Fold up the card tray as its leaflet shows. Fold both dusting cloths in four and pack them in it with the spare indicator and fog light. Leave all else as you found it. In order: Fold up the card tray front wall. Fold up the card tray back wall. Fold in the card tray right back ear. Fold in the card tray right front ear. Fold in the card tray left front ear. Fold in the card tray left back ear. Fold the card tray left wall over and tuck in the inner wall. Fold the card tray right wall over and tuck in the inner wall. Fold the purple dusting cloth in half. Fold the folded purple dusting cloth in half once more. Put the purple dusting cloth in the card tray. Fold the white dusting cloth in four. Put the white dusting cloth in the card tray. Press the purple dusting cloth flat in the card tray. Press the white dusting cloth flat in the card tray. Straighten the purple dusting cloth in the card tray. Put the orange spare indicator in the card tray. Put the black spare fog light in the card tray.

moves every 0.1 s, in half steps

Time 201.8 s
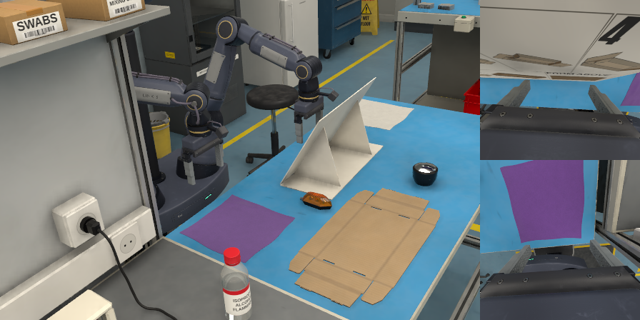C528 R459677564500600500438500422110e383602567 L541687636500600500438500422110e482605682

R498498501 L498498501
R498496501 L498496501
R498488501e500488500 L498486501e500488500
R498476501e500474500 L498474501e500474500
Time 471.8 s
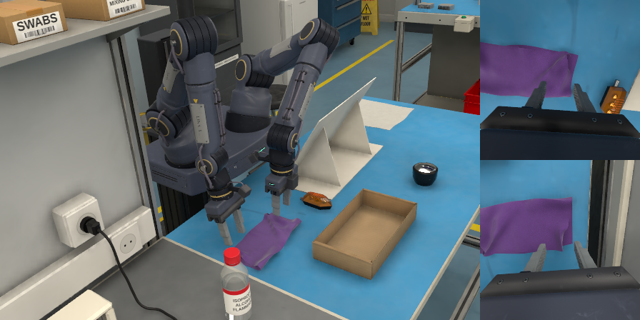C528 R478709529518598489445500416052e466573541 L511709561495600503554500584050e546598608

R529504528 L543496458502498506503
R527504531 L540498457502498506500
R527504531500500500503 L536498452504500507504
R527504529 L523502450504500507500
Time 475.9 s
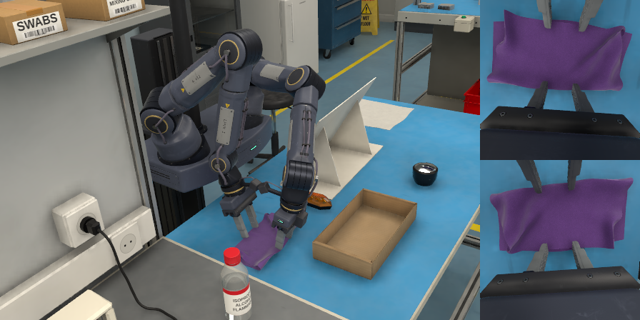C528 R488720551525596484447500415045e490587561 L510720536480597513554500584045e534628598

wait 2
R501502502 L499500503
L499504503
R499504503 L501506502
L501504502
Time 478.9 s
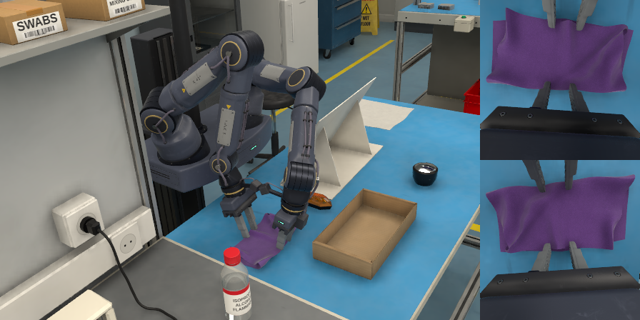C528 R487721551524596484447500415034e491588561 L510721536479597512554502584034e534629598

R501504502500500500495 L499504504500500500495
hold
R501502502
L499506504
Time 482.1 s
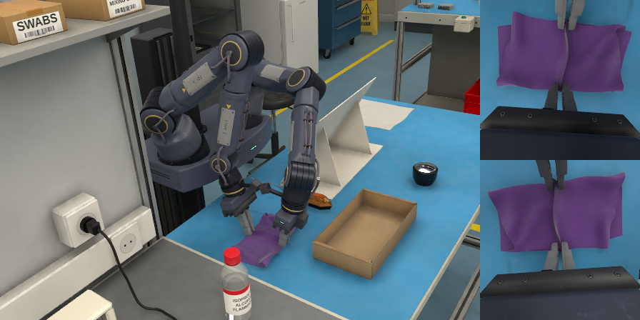C528 R487721551524596484447499415006e491588561 L510721536478597512553502585007e534629599

L501504504
hold
R503504501
L499506504
R503502501
hold
hold
L501504504
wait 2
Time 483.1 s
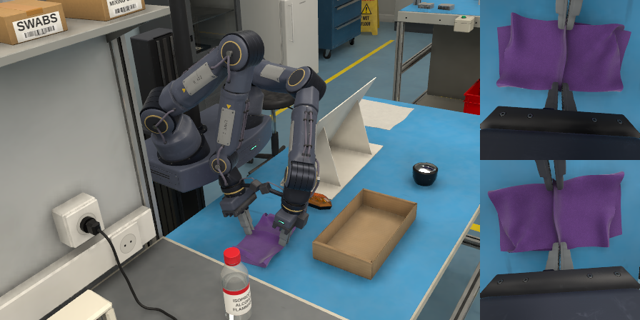C528 R487721551524596484447499415003e491588562 L510720536478597512553502585006e535629599

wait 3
L499506503
hold
R503504501
L501504504
R503502501
hold
hold
L499506503
hold
hold
L501504504
hold
hold
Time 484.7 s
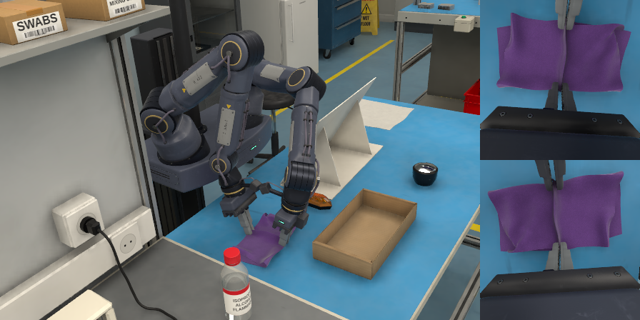C528 R487721551524596484447499415003e491588562 L510721536478597512553502585006e534629599

R503504501
hold
R503502501 L499506503
hold
hold
hold
L501504502
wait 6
L499506503
R503504501
hold
R503502501 L499504503
hold
hold
hold
hold
hold
R503500501 L501502502
R503496501 L501498504
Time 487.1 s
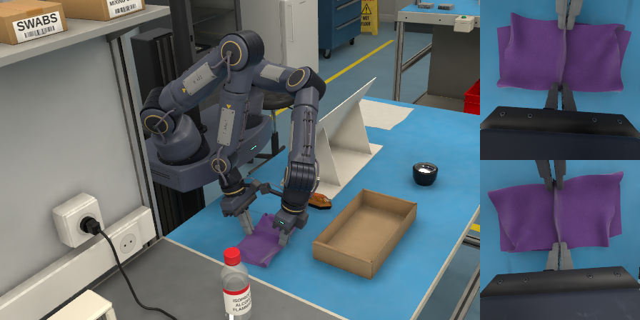C528 R487721551524596484447499415002e491588562 L510721536478597512553501585006e534629598

R501490502 L499492504
R499482503 L499484503499500498495
R497478503 L499478503
R498478501502500499500 L499478503
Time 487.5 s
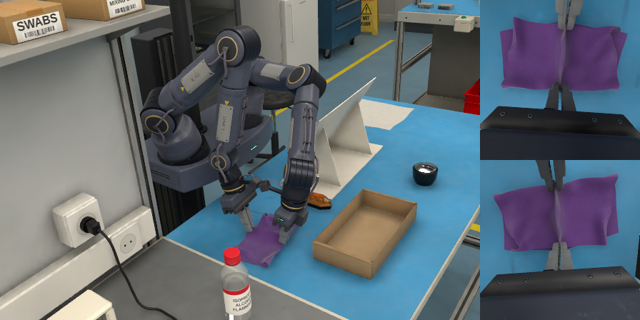C528 R488718551525596484447499415002e489585562 L510719536479597512553501585005e535627599

R498480501 L501478502
R500480500 L499480503
R501480502 L499480503
R499478503 L499478503
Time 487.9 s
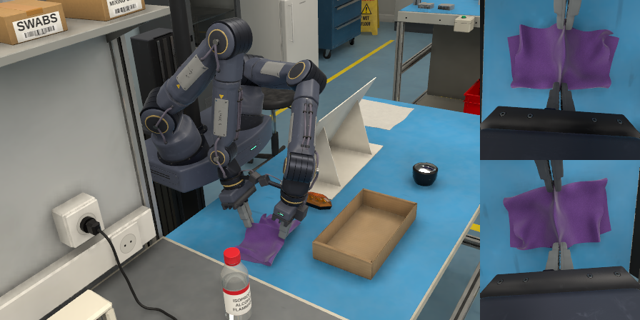C528 R488714550525596485447500415002e484580562 L510714536479597512553501585003e535624600

R499478503 L499478503501502497500
R499480503 L499480503
R499486503 L501486502
R501490502 L501490502
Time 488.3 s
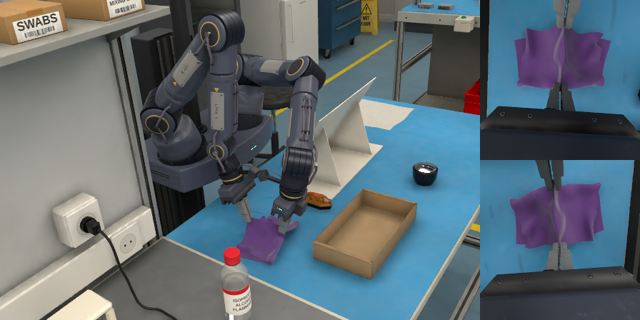C528 R487710551525596485447500415002e479576563 L510710536480597513554500584003e534621600

hold
L499496503
hold
hold
R499496503 L499496503
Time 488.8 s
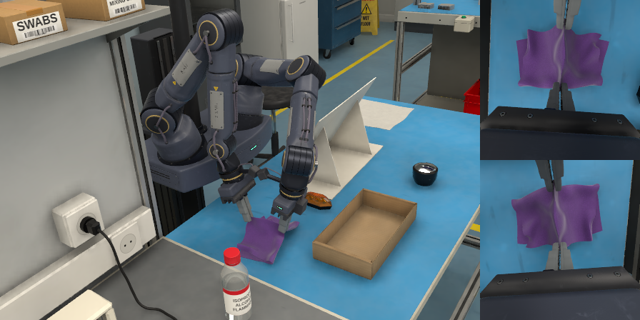C528 R487709551525596485447500415002e479575564 L510709536480597513554500584003e534621600

R499492503 L499492503
R499488503 L499488503
R499484503 L499484503
R499482503 L501484502
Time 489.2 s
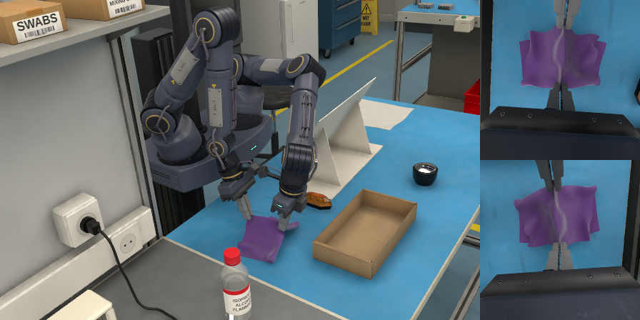C528 R487708551525596485447500415002e476573564 L510708536480597513554500584003e535620600

R498484501 L501484502
R500488500 L499486503
R501490502 L499488503
hold
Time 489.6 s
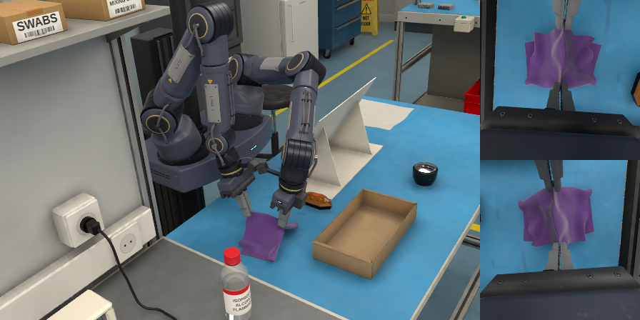C528 R487704550525596485447500415002e473570565 L510705536480597513554500584003e535618601

hold
R499498503
hold
R499498503500502500532
hold
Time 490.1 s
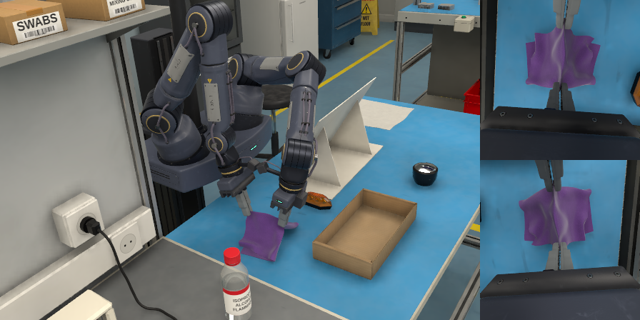C528 R487704551525596485446500416002e473570566 L510705536480597513554500584003e535618601

hold
hold
hold
hold
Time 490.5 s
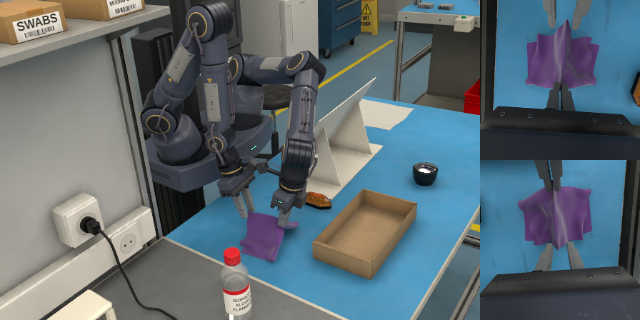C528 R487704551525596485446500416034e473570566 L510705536480597513554500584003e535618601

hold
hold
R501500502500500500509
R501502502
R500504500500500500520
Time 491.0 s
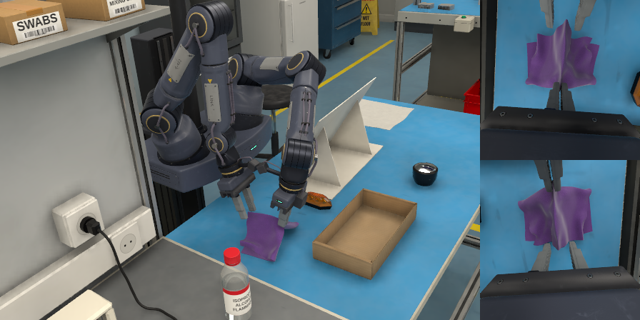C528 R487704551525596485446500416034e473570565 L510705536480597513554500584003e535618601

R502510499
R504516499501498502508
R504518499504500505500
R501520497504500507500
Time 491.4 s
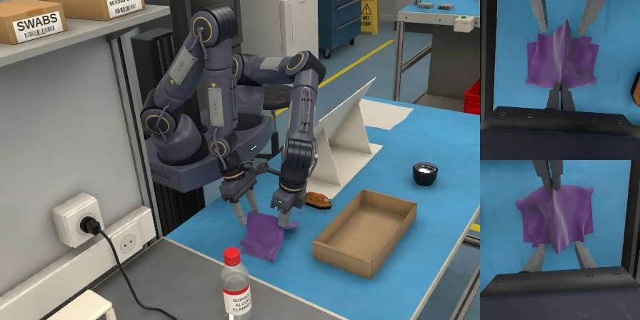C528 R488707550524596485447500415055e476573563 L510705536480597513554500584003e535618601

R501520497504500505500
R503520497504500505500
R504516499504500505500
R502510499501500504500
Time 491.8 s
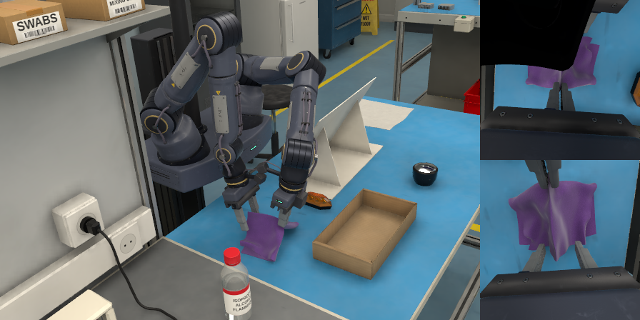C528 R489712549519598489446501416055e478576560 L510705536480597513554500584003e535618601

R501504502501500502500
hold
hold
hold
R499504503
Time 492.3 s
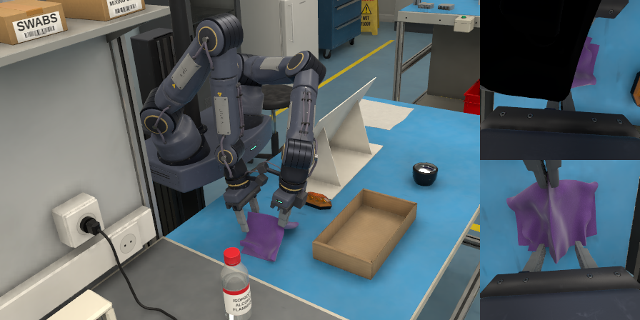C528 R489713549518598489446501416055e479577559 L510705536480597513554500584003e535618601

R501508502500500500495
R501510502
R501508504
hold
